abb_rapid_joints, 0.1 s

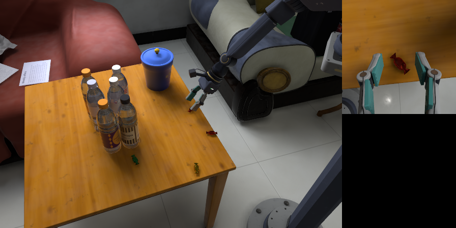R joints 54 110 39 72 -39 7 110, 557 -69 572, 41 38 -83, 68 -73 0, 51. Camera 251 716 1355, 32 -62 -71, -88 -47 1
MoveAbsJ [53.6,109.9,39.4,71.9,-38.5,6.8,110.3], vmax, fine, tool0;
g_MoveTo 50.8;

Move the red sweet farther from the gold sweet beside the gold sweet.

MoveAbsJ [53.6,110.8,39.7,70.9,-38.7,7.1,109.8], vmax, fine, tool0;
